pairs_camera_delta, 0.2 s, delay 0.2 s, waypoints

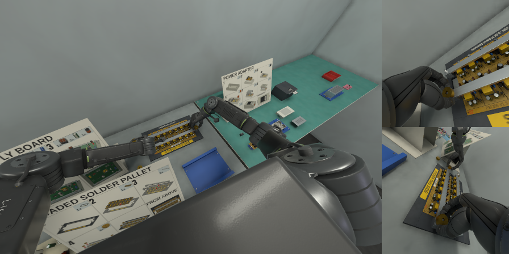R 33 0 788, 0 56 83, -98 15 -10, 21, tips 13 22 105, 20 56 106, 5 55 106, -8 34 55, -18 32 50. L -238 112 712, 0 56 83, 68 61 -41, 20, tips 13 -23 105, 21 -55 106, 6 -56 106, -8 -33 56, -18 -33 50. Base. Camera 1499, 0 -56 -83

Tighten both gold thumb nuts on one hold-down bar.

R: position x=+0 y=+0 z=+0 rotation rx=-0.2 ry=+0.0 rz=+0.3 grip=-18 thumb thumb_x=+3 thumb_y=+28 thumb_z=-12 index index_x=-2 index_y=-14 index_z=-6 middle middle_x=+0 middle_y=-12 middle_z=-7 ring ring_x=+0 ring_y=+0 ring_z=-2 little little_x=+1 little_y=+1 little_z=-3 | L: position x=+0 y=+0 z=+1 rotation rx=+0.0 ry=+0.0 rz=+0.1 grip=-18 thumb thumb_x=+3 thumb_y=-30 thumb_z=-14 index index_x=-3 index_y=+16 index_z=-7 middle middle_x=-1 middle_y=+15 middle_z=-8 ring ring_x=+0 ring_y=+0 ring_z=-3 little little_x=+0 little_y=+0 little_z=-2 | base forward=+0 left=+0 turn_left=+0.0
